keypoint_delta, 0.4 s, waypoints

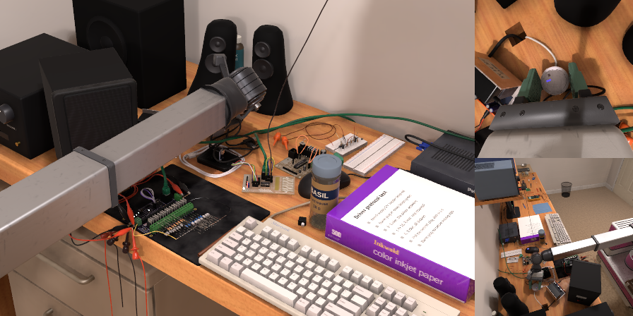R -48 873 1551, -37 71 61, 86 0 52, 49. Camera 1661, 0 53 84, 100 -1 0

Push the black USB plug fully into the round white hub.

R500500500487500492513500507
